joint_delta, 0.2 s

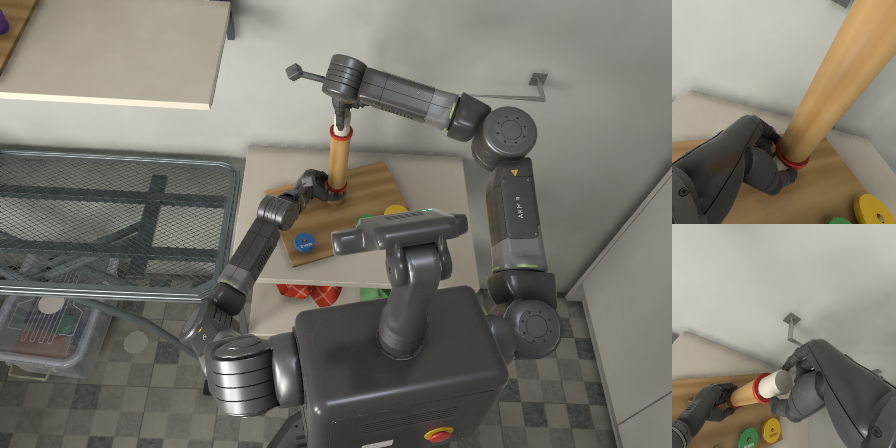R joints 116 12 -96 73 73 -92 85, 602 -49 307, -1 -1 -100, 90 -44 0, 28, tips 15 18 124, 14 76 125, 7 44 66, -10 42 58, -21 41 52. L joints 41 15 -42 81 43 -36 58, 601 -43 48, 6 -84 -55, -100 -8 0, 16, tips 15 -25 124, 15 -69 126, 7 -45 63, -10 -43 56, -22 -42 51. Torso joints 242. Base. Camera -281 202 1217, 55 -16 -82, -20 -98 6

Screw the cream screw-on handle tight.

R470588549568516643231501t500499500i500501500m500500506r500499505l500499505 L500500500499501501499485t505461483i508542479m500500500r500500500l500500500 B500500500
